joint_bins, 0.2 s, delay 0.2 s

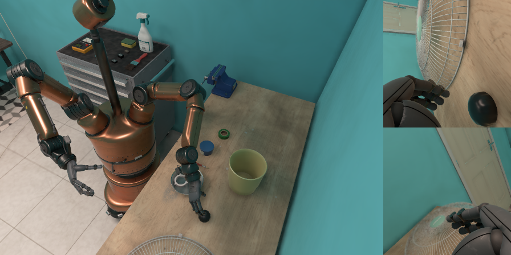R joints 0 12 -3 121 -58 -30 109, 542 -101 262, 35 90 -24, 92 -38 -7, 81, tips 13 -10 103, 18 89 104, 3 90 105, -11 90 102. L joints 34 49 46 87 76 -34 -162, 663 267 71, 29 45 -85, -86 51 -2, 74, tips 13 4 105, 18 -83 105, 3 -82 105, -10 -83 103. Torso joints 77. Camera 1104 76 1054, -65 21 -73, 31 95 0

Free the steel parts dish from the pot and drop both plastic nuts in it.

128 127 128 129 128 128 128 255 128 128 128 128 128 128 128 128 128 128 128 128 124 139 123 118 122 132 129 231 128 128 128 128 128 128 128 128 128 128 128 128 128
